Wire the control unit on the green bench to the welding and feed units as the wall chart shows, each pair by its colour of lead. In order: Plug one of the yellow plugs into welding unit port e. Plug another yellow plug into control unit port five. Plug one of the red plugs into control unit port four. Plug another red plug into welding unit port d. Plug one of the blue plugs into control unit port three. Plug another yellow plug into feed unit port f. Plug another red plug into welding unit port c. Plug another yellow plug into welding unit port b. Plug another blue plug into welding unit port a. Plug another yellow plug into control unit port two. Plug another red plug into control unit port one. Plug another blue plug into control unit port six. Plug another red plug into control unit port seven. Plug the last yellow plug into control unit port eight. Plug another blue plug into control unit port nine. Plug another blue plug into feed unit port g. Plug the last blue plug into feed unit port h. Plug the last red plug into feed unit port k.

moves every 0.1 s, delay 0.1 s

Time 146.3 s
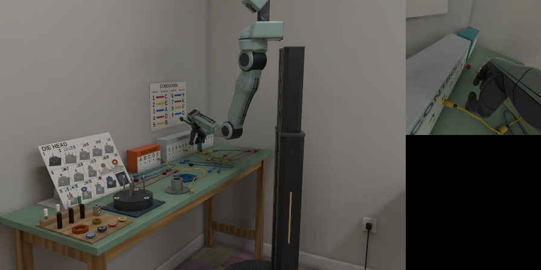C510 R489623867474596515552501586010t522535629i523577631m508552589r487548580e542581761

R534500531501483501500
R531500529502483501500
R529500527502484501500
R528501526501485501500
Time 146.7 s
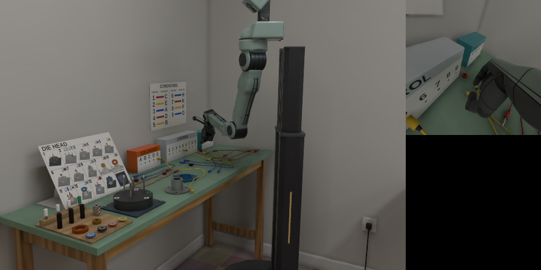C510 R503623879470595508528500596010t522535629i523577631m508552589r487548580e549581766

R527500525501485502500
R527500525501485502500
R527501526500486501500
R527502527500486501500
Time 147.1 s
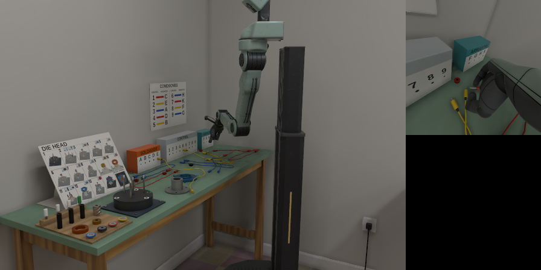C510 R514623890467594501506501600010t522535629i523577631m508552589r487548580e554577775

R529504527500486501500
R530506527501487501500
R527508526501490501500
R519513518500494500500
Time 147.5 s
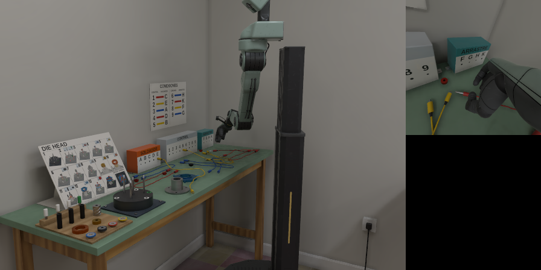C510 R527626902466594495486500599010t522535629i523577631m508552589r487548580e560569790

R511517509
R504512503
R501504500
hold
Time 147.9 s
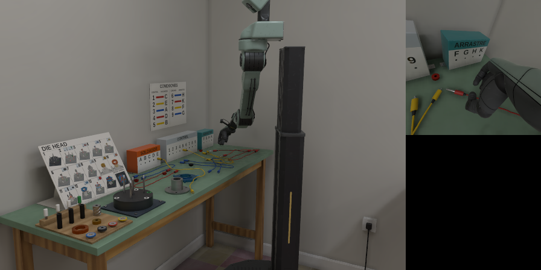C510 R530631905466594494484501599010t522535629i523577631m508552589r487548580e561567794

hold
hold
R492505499500498500500
R485510497500497500500
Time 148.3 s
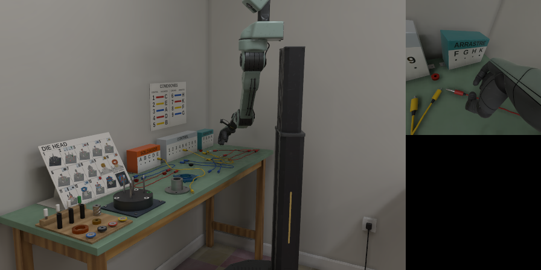C510 R529632905466594494483501599010t522535629i523577631m508552589r487548580e561567794

R483513497501497500500
R485515497501496500500
R489517498
R494517499500499500500
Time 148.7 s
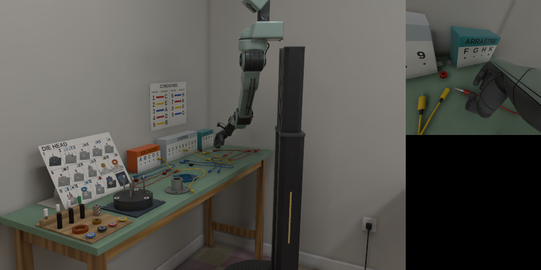C510 R522639903467594493478500598010t522535629i523577631m508552589r487548580e558565796

R497515499
R499510500
R500505499
hold
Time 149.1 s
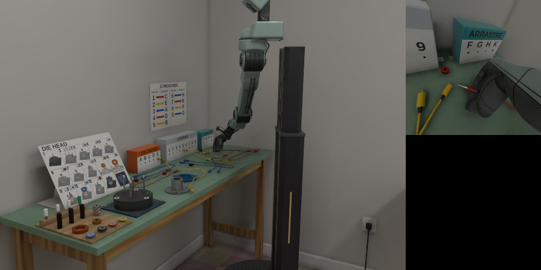C510 R521643903467594492478500598010t522535629i523577631m508552589r487548580e558563798

hold
R500500500
Rt500504500i500496500
Rt500505500i500495500
Ri501495500
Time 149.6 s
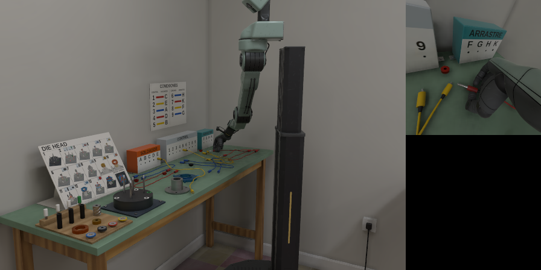C510 R521644903467594493478500598007t522537629i523575631m508552589r487548580e558564798

Ri501494500
Ri501495500
Rt500501500i500495500
Rt500500499i500498499
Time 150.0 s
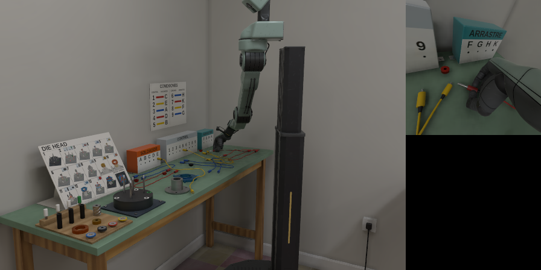C510 R521643903467594493478500598002t522540629i525569631m508552589r487548580e558564798

Rt501504497i501496497m500500497r500500498
Rt501507496i501493496m500499496r500500496
Rt501508496i501493496
Rt501509497i501492497m500500496r500500496
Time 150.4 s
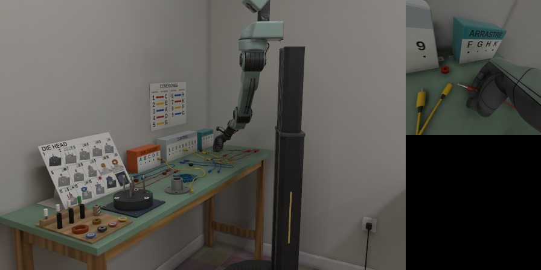C510 R521644903467594493478500598000t522541628i525567630m508552586r487548577e558564798

Rm500500496r500500497
Rm500500496r500500497
Ri502492496m500500496r500501497
Rm500500496r500501497
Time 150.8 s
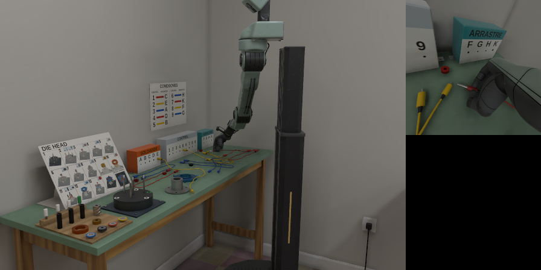C510 R521643903467594493478500598000t522541628i525567631m508552582r487548573e558564798

R501493500
R502481501m500501497r500501497
R503470500500501500500
R504463497501503500500
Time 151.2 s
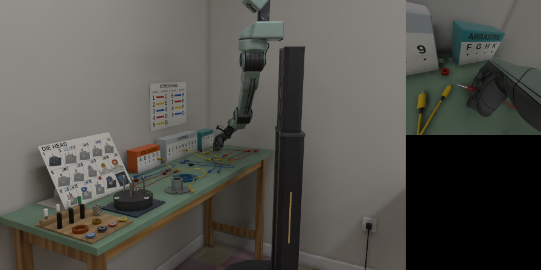C510 R522638904467594493478500598000t522541628i525567631m508552577r487550569e558566795

R504461495502505501500m500501499r500502499
R504459494502506501500
R504458494502507501500
R501459490503508500500
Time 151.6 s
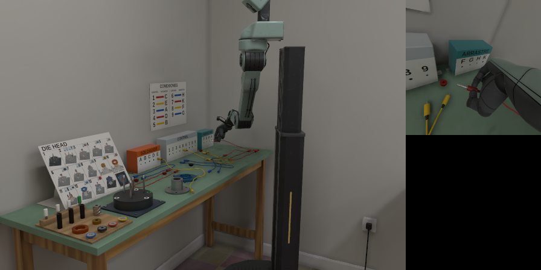C510 R524620902466594499487496599000t522541628i525567631m508554576r487552568e559572786

R498460484503509500500
R492464476504510501500
R484470468504511501500
R477478462504511500500
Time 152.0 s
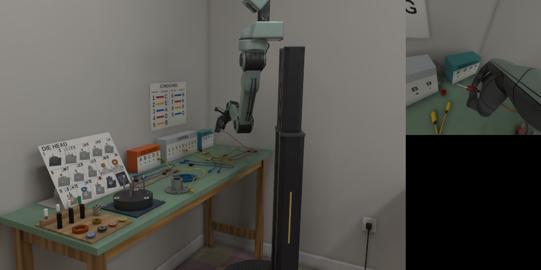C510 R522603894465593510502490599000t522541628i525567631m508554576r487552568e556578774

R473485459505512499500
R471492457505513499500
R469497456505513499500
R469502457505512499500
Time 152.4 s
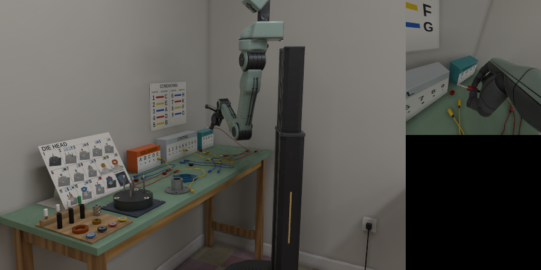C510 R511597876469592524521482596000t522541628i525567631m508554576r487552568e553584756

R470507459504512499500
R472513461504512499500
R473520463504511498500
R473527466504510498500
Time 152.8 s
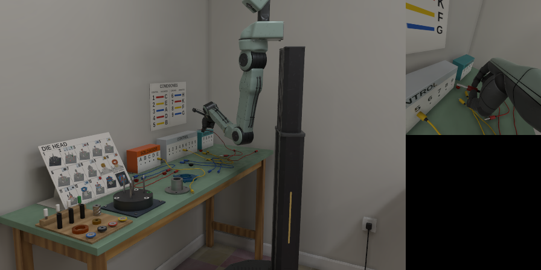C510 R499601859477590536538474589000t522541628i526567631m508554576r487552568e554586744

R475533470503510498500
R477537474503509498500
R478538478503508498500
R480536483502507499500
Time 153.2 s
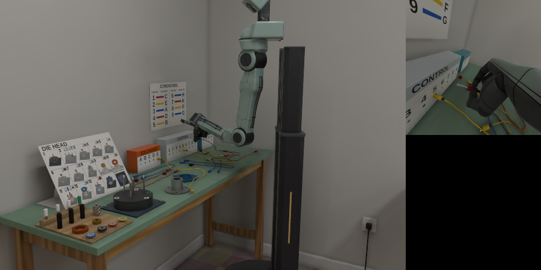C510 R489615846486588544550468580000t522541628i526567631m508554576r487552568e551586742

R481531490501504500500
R484526496500502500500
R487520502
R491513504499500500500
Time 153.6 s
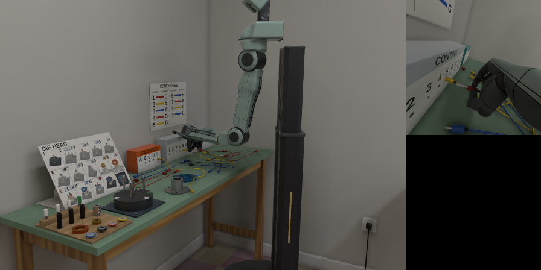C510 R481628843489587547554465576000t522541628i526567631m508554576r487552568e545585744

R496505502
Rt503508496
hold
hold
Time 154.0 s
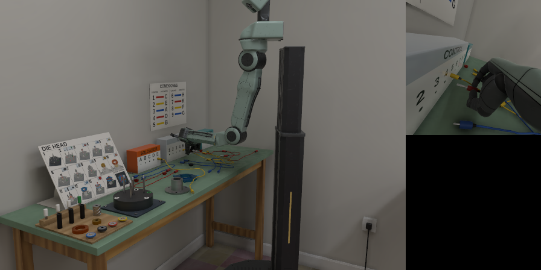C510 R479631844489588547554466577000t523541628i526567631m508554576r487552568e544585745

hold
R490503506
R482506511499499499500
R483504510
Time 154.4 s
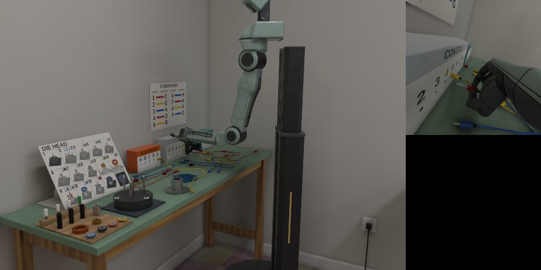C510 R476632845489588546554466577000t523541628i526567631m508554576r487552568e540583748

R489501506499500499500
R493499503
R496499502
R497500502
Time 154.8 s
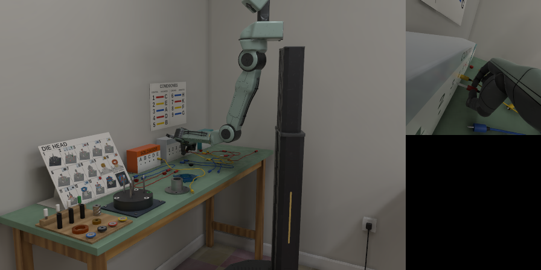C510 R472632848490589545553466578000t523541628i526567631m508554576r487552568e536582750

R496500502
R497500502
hold
hold
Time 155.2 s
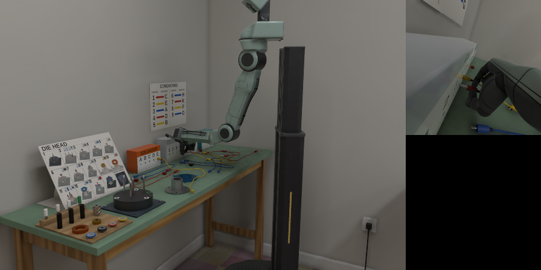C510 R470633849490589545553466578000t523541628i526567631m508554576r487552568e535581751

hold
R497499501t502515493i502486491m500500501r500499501
R493499503t503523487i504479485
R492500505t503525485i504477483
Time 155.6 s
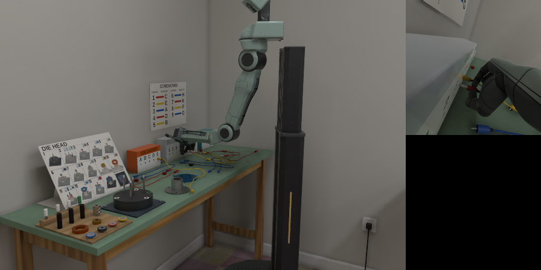C510 R470632849490589545553466578000t523541628i526567630m508554576r487551568e534581752

R491500505t505526485i505476483m500500499r500500499
R490499505
R490499505t505526485
R489498506
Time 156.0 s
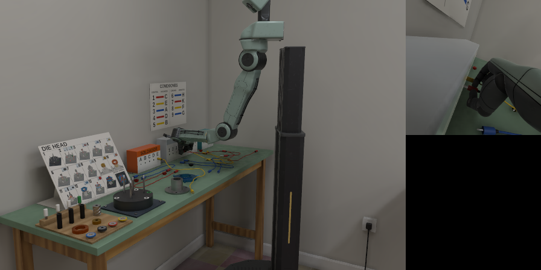C510 R467633850491589545553466578000t522542628i525567631m508554576r487551568e531580753

R487498507
R484499508t505525485
R485499509
R490499506
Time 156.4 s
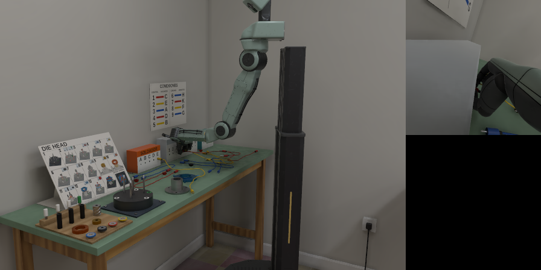C510 R464633852491589545554466577000t520543628i525567631m508554576r487551567e528578755

hold
hold
R495499503
R499499501
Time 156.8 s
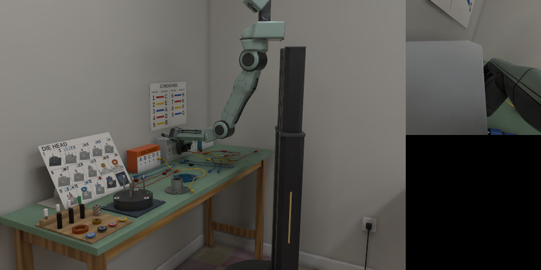C510 R464632852490589545554466577000t519543628i525567631m508554576r487551567e528578755

R501500500
R503500499
hold
hold
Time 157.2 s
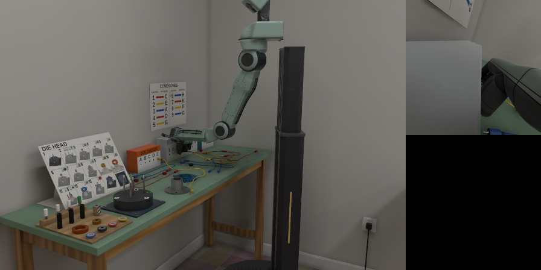C510 R465632852490589545553466578000t521542628i525567631m508554576r487551567e529579754

R500500500
R499500501t504520489i504481488
Rt501507497i501493497
Rt500499500i500499500
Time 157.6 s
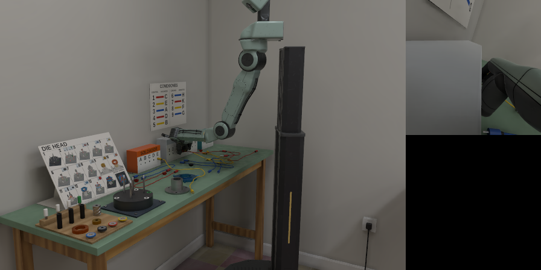C510 R465632852490589545553466578000t521542628i525567631m508554576r487551567e529579755

Ri500501500
Rt501499500
Ri500501500
Rt501498500i500503500
Rt501493501i499509499m500499504r500499503
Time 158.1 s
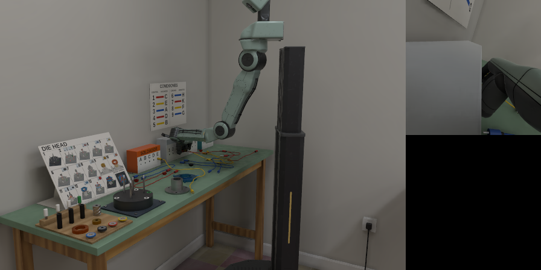C510 R465632852490589545553466578003t521539628i524569631m508554576r487551567e529579755

Rt502493501i499510499m500498508r500498507
Rt501496500i499505500m500498509r500498509
R501498499t501501499m500500507r500498507
R507488496t500503499i500498500m500501506r500499505
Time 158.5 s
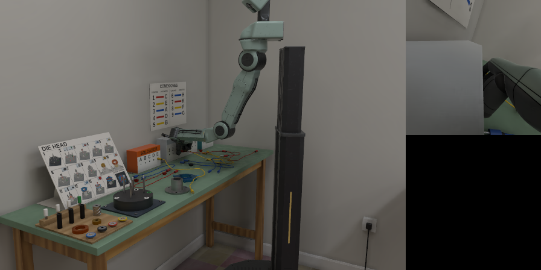C510 R465632852490589545553466578011t522534629i523578631m508552585r487549576e529579755

R513479492r500500503
R518476490
R518479490
R511488493
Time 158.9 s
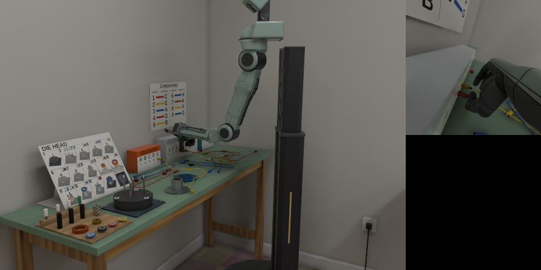C510 R472623848490589545553467578009t522536628i523576631m508552589r487549579e537582750

R503497498
hold
hold
hold
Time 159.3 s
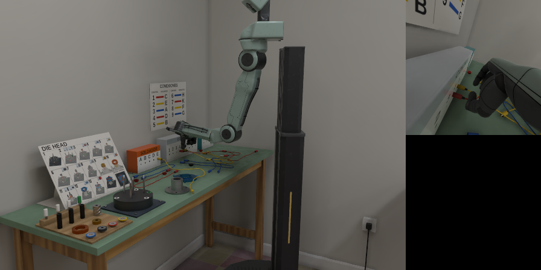C510 R472622848490589545553466578009t522536628i523576631m508552589r487549579e537582749

hold
R514500504500499500500t500499501i500501500
R528501509499496500500
R538502512498490502500
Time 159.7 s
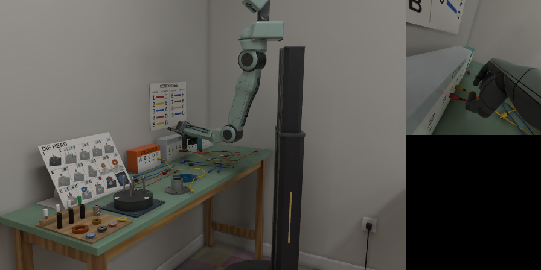C510 R478622850489589544551467579010t522536629i523577631m508553589r487549579e542584748

R542501513496486503500
R541500512496484502500
R535499511497484502500
R529500510497486502500
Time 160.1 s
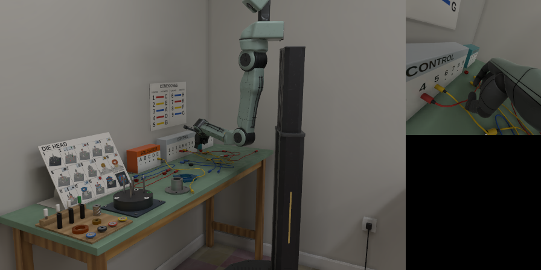C510 R495622855477591534532474591010t522535629i523577631m508553589r487549579e557587740

R525500509497487502500
R523500508497488501500
R522500507497489500500
R520501507497489500500
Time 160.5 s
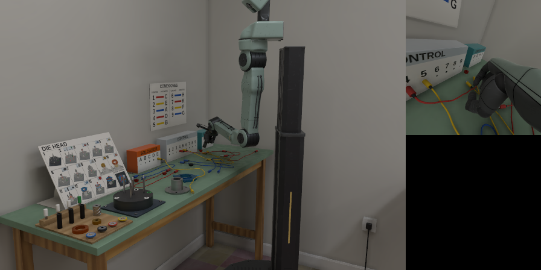C510 R505623858469592524515479597010t522535629i523577631m508553589r487549579e560587738

R519500507497488501500
R520500507496488500500
R522500508496488500500
R523501509496487500500
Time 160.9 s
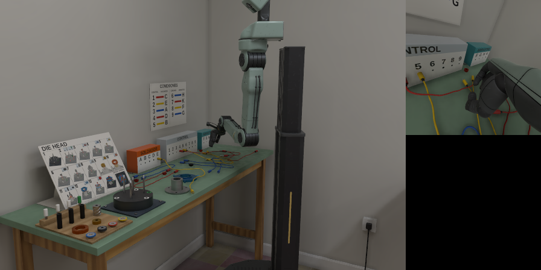C510 R514623861465593513497485599010t522535629i523577631m508553589r487549579e561587741

R525500510496485499500
R528501510495484499500
R531501512495483499500
R533502513495482498500
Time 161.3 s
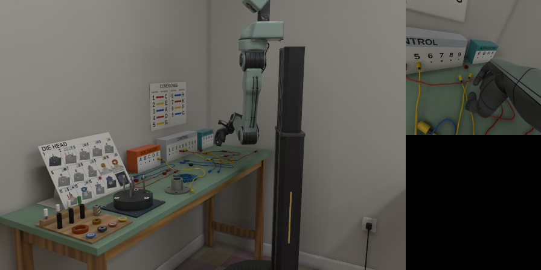C510 R526623865465594498473492596010t522535629i523577631m508553589r487549579e562585753

R534503513495483498500
R536505513495484498500
R535508512496485498500
R526514509498491498500
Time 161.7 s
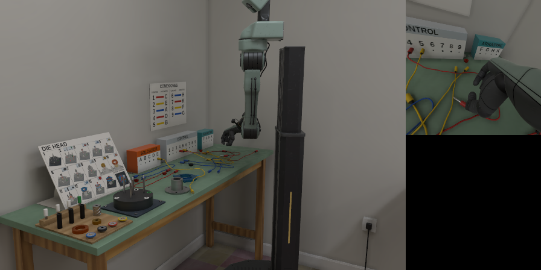C510 R541626870469594484450499586011t522535629i523577631m508553589r487549579e568580770

R515518505499497499500
R506512501
R501503500500500499500
R500500500
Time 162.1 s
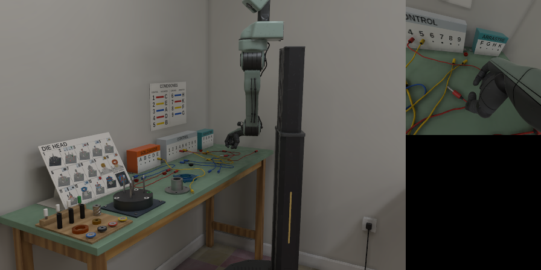C510 R546631871471594481447500585011t522535629i523577631m508553589r487549579e569578774

hold
hold
hold
hold
R500500495500503500500
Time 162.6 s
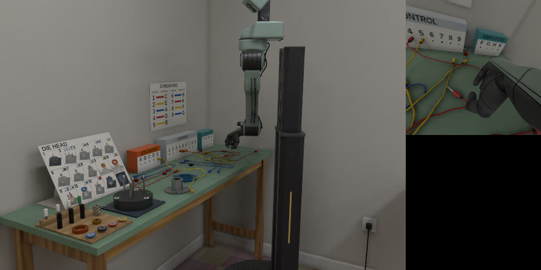C510 R546631871471594482447500585011t522535629i523577631m508553589r487549579e569578773

R501500491500506500500
R501500492500510500500
R501499496500513500500
R500500498500514500500
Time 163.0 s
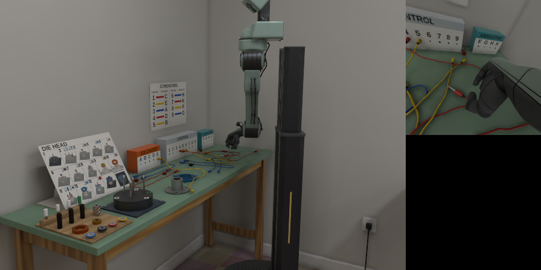C510 R546631868469594485457500590011t522535629i523577631m508553589r487549579e568581766

R500501498500514500500
R500501494500511500500
R501500491500508500500
R501500494
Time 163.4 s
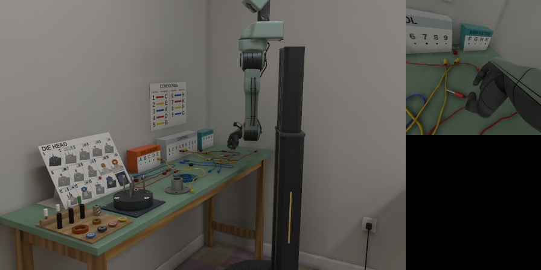C510 R546631867467594491475500597011t522535629i523577631m508553589r487549579e566584758

R500500498
hold
hold
hold
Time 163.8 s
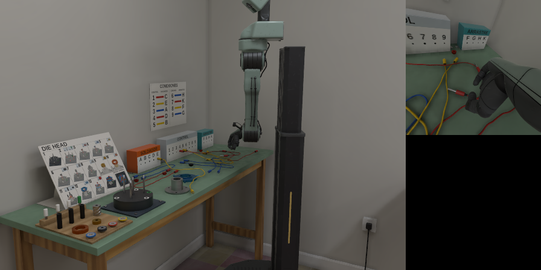C510 R546631866466594492477500597011t522535629i523577631m508553589r487549579e566584757

hold
R491507497
R483515495
R483521496
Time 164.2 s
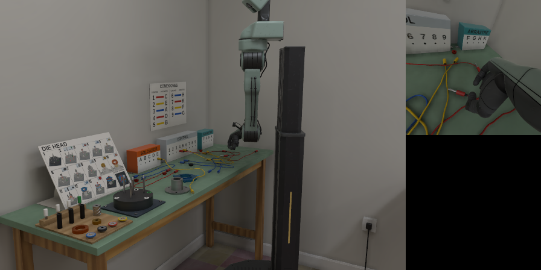C510 R543634865466594491477501597011t522535629i523577631m508553589r487549579e565584756

R487522497
R492520498
R497515499
R500508499
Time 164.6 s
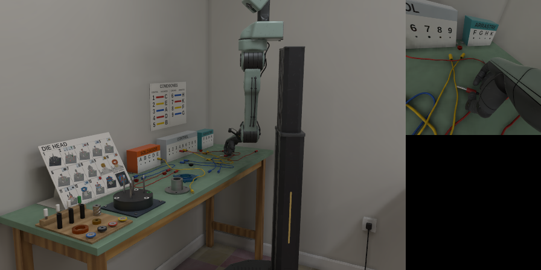C510 R539642864467594491477501597011t522535629i523577631m508553589r487549579e564585755

hold
hold
Rt500502500i500498500
Rt500505500i500495500
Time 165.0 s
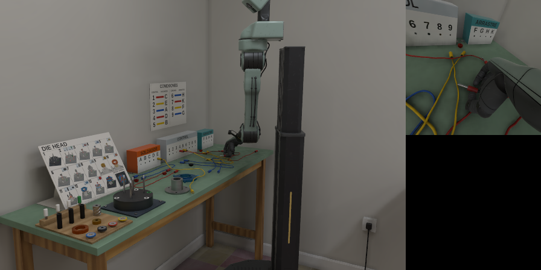C510 R539643864466594492477500597010t522535629i523577631m508553589r487549579e564585755

hold
Ri501495500
R500500500i501495500
Rt500501499i501495500
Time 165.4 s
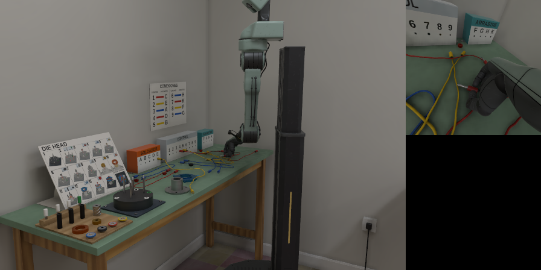C510 R539643864466594492477500597003t522540629i524571631m508553589r487549579e564585755

Rt500503500i500495500
Rt500501499i500499499
Rt501504497i501496497m500500497r500500497
Rt501507495i501493495m500500496
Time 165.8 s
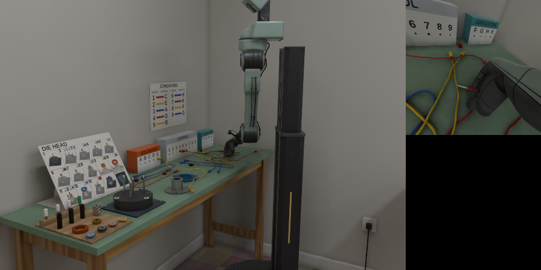C510 R539643864466594492477500597001t522540629i524569631m508553589r487549579e564585755

Rt501508496i501493496r500500496
Rt501508497i502492497m500500496r500500497
Rm500500496r500500497
Ri501492497m500500496r500500497
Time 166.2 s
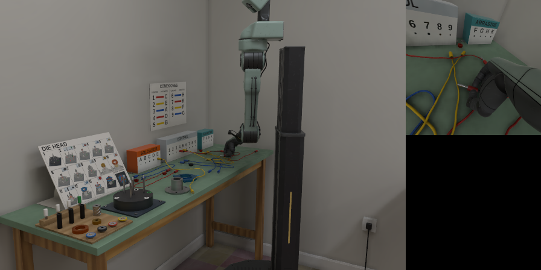C510 R539643864466594492477500597000t523541628i525568630m508553584r487549575e564585755

Rt501509496m500500496r500501497
R500499500
R501489500m500500496r500501497
R502476501
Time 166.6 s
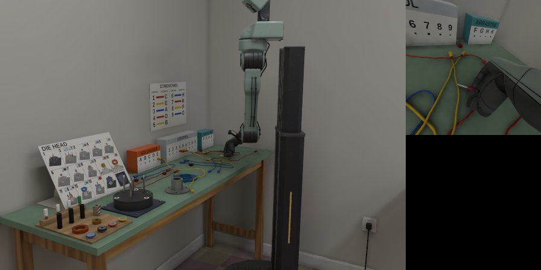C510 R539643864467594492477500597000t523541628i525567630m508553579r487550571e564585755

R502463501501502500500m500501497r500501497
R500453501502504501500
R497449500502505502500
R496448501502506502500
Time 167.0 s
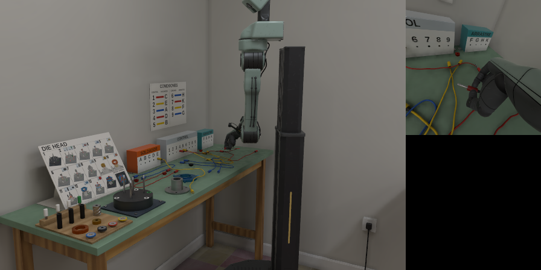C510 R539625864465594495481498598000t523541628i525567631m508554576r487551568e564585753

R496449501503507502500
R496449500504508502500
R496449500504508502500
R496449500504508502500
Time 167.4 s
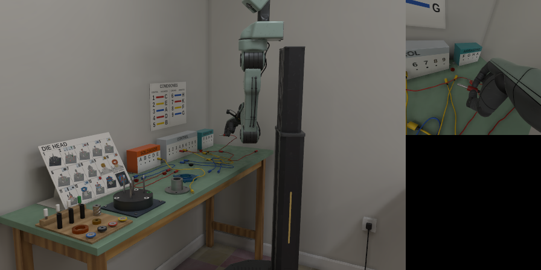C510 R537602865463593505493492599000t523541628i525567631m508554576r487551568e563585753

R496448500504508502500
R495448500504508502500i502492496r500501499
R495449501503507501500
R495450501503506501500
